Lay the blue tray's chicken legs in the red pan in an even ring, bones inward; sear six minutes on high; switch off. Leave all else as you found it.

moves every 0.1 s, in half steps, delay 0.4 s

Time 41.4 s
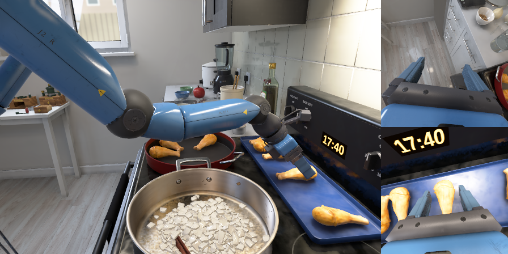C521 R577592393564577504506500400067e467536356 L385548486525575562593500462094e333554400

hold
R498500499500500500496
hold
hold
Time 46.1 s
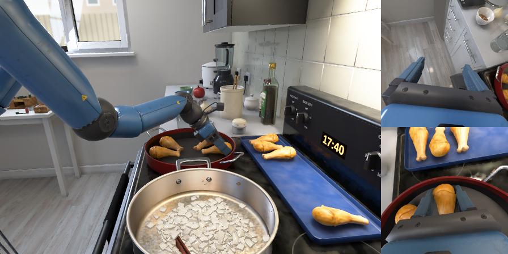C521 R528596438564576507511499401057e444542370 L385548486525575562593500462094e333554400

R496474499
R492446493
R499434470497502501500
R511434444497504501504
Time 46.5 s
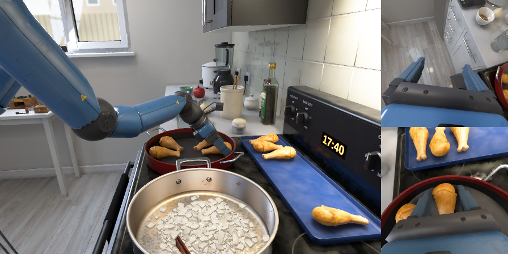C521 R527596439564576507511499401063e443542370 L384548486525575562593500462094e333554400

R524450421499506502500
R532472407499508504500
R535486400499508504500
R537490401501508503500
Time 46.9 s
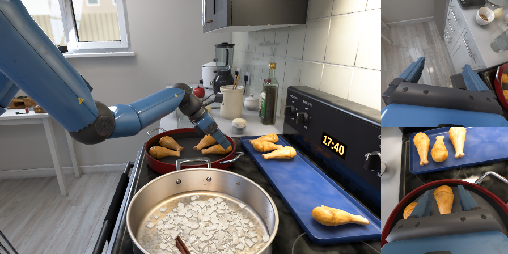C521 R527587436564577506511499401063e442544367 L385548486525575561593500462094e333554400

R537494401501508503500
R534498402500508504500
R534500402500508504500
R537500401501506503500
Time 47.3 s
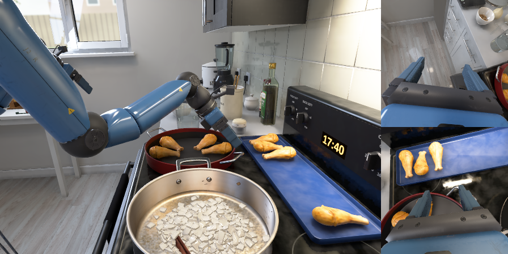C521 R533579416562578503506498400067e442547358 L385548486525575562593500462094e333554400

R537502401499506502500
R538502403499508504500
R540502404500506504500
R542504403501506503500
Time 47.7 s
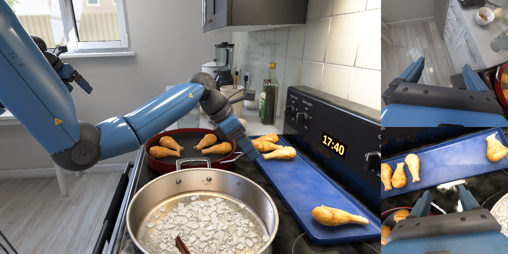C521 R541578395560580500500500400067e442550350 L384548486525575562593500462094e333554400

R544506404501506503500
R542506409499506502500
R536504424499504502500
R527504442
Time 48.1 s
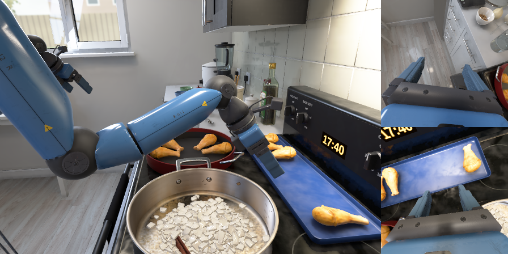C521 R549579373558582498496500400067e444550343 L385548486525575562593500462094e333554400

R515502467500502500500
hold
hold
hold
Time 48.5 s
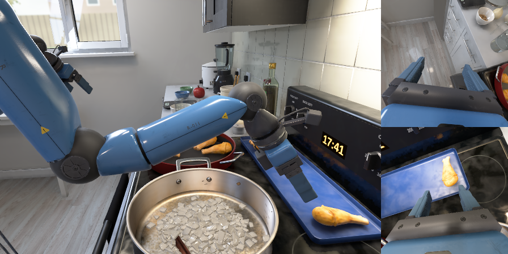C521 R558580353556583496492500400067e449549339 L385548486525575562593500462094e333554400

hold
R514518501500500500497
R530536501500502500500
R532540500
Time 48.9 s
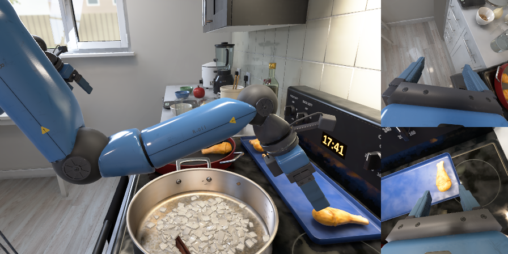C521 R560581349556583496491501400067e450548338 L385548486525575562593500462094e333554400

R528538500
R524534499
R520530499
R520526499
